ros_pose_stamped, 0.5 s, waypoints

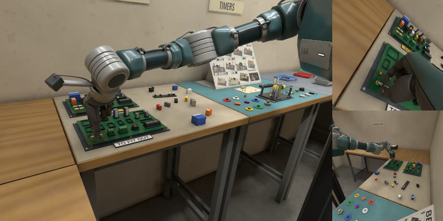R 644 77 893, 1 0 -100, 60 -80 0, 4, tips 15 33 125, 16 61 125, 6 43 73, -10 41 63, -22 40 57. Base. Camera 398 572 1178, 9 -92 -38, -99 -12 5
pose: {position: {x: 0.6438, y: 0.0769, z: 0.8926}, orientation: {x: 0.949, y: 0.315, z: 0.002, w: 0.001}}
gripper: {position: 0.0041}
thumb: {thumb_x: 0.0148, thumb_y: 0.0327, thumb_z: 0.1247}
index: {index_x: 0.0159, index_y: 0.0607, index_z: 0.1253}
middle: {middle_x: 0.0063, middle_y: 0.0430, middle_z: 0.0727}
ring: {ring_x: -0.0101, ring_y: 0.0410, ring_z: 0.0628}
little: {little_x: -0.0222, little_y: 0.0398, little_z: 0.0570}
base: {forward: 0.0000, left: 0.0000, turn_left: 0.000}

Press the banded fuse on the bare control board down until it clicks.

pose: {position: {x: 0.6431, y: 0.0778, z: 0.8944}, orientation: {x: 0.861, y: 0.509, z: -0.001, w: -0.007}}
gripper: {position: 0.0247}
thumb: {thumb_x: 0.0148, thumb_y: 0.0190, thumb_z: 0.1247}
index: {index_x: 0.0148, index_y: 0.0746, index_z: 0.1253}
middle: {middle_x: 0.0063, middle_y: 0.0432, middle_z: 0.0742}
ring: {ring_x: -0.0101, ring_y: 0.0400, ring_z: 0.0657}
little: {little_x: -0.0211, little_y: 0.0397, little_z: 0.0586}
base: {forward: -0.0001, left: 0.0000, turn_left: -0.001}
